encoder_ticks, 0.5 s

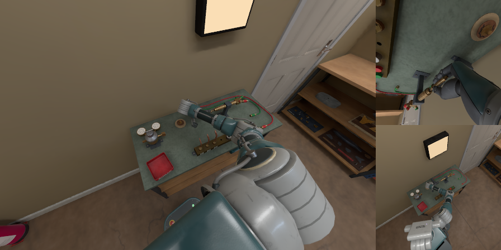R joints 25 42 -36 82 5 -95 -47, 479 -466 122, -19 -96 -20, 36 12 -92, 1, tips 15 38 124, 24 56 126, 6 53 125, -10 43 56, -22 42 51. Torso joints 881. Base. Head -35 55. Camera 113 -47 751, 47 -33 -82, -57 -82 0
2335,2527,1638,2977,2104,964,1508,1,15,38,124,24,56,126,6,53,125,-10,43,56,-22,42,51,881,0,0,2048,1649,2673

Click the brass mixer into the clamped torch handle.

2326,2545,1647,2975,2114,982,1501,0,18,55,118,21,43,121,6,46,123,-11,42,56,-22,41,51,881,0,0,2049,1650,2673
